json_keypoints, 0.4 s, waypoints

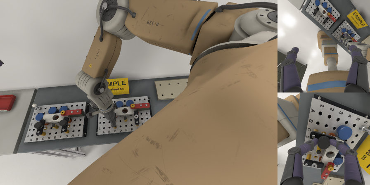R 299 -126 90, 0 -1 -100, 89 -46 1, 26, tips 0 -21 146, 0 21 146. L 403 77 527, 0 0 -100, 0 -100 0, 126, tips 0 75 146, 0 -74 147. Base. Head -49 60. Camera 60 -51 723, 33 -37 -87, -75 -66 0
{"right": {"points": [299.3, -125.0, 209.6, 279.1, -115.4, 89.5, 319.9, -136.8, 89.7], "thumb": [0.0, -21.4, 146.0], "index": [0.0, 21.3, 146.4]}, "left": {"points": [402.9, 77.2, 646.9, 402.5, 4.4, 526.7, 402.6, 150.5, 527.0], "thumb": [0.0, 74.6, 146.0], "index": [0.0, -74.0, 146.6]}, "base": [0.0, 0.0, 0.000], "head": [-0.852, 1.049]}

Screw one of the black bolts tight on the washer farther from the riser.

{"right": {"points": [299.0, -124.9, 209.5, 293.2, -112.1, 89.3, 305.4, -139.9, 89.6], "thumb": [0.0, -6.4, 140.5], "index": [0.0, 1.0, 138.3]}, "left": {"points": [402.6, 77.4, 647.0, 402.3, 4.6, 526.9, 402.4, 150.7, 527.1]}}
